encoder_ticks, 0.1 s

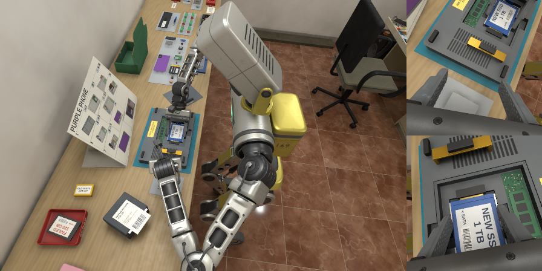R joints 88 63 -122 126 -93 30 -30, 323 -126 29, 6 59 -80, 100 -9 1, 69. L joints 54 56 -64 131 -101 65 -12, 342 80 114, 10 -57 -82, -99 -17 0, 79. Torso joints 393. Base. Camera 236 531 951, -4 -58 -82, -100 -2 6
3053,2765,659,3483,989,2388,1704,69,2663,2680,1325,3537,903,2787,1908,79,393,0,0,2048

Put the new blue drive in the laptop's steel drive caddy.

3051,2754,662,3483,979,2387,1719,61,2663,2680,1325,3537,904,2787,1908,79,393,0,0,2048
